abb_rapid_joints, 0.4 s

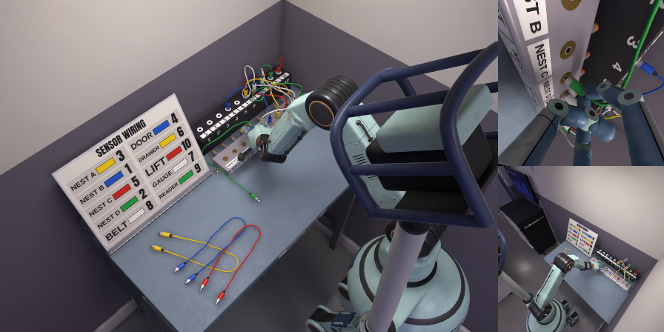R joints -3 39 113 -134 39 162, 610 -77 63, 71 -41 -57, 49 -30 82, 18, tips 0 28 101, 9 9 143, -7 8 143. Torso joints 287. Base. Camera -89 673 1240, 41 -43 -80, -72 -70 0
MoveAbsJ [-3.3,39.2,112.7,-133.6,39.2,161.9], vmax, fine, tool0;
g_MoveTo 18.5;
Set_thumb [0.0,28.3,101.5];
Set_index [8.7,8.6,143.3];
Set_middle [-7.4,8.4,143.4];
Set_torso [287.0];
Set_base [0.0,0.0,0.0];

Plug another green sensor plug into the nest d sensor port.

MoveAbsJ [-3.2,41.1,111.9,-134.2,39.1,162.6], vmax, fine, tool0;
g_MoveTo 4.7;
Set_thumb [0.0,28.3,102.5];
Set_index [-6.5,-2.7,132.9];
Set_middle [7.2,-2.9,133.4];
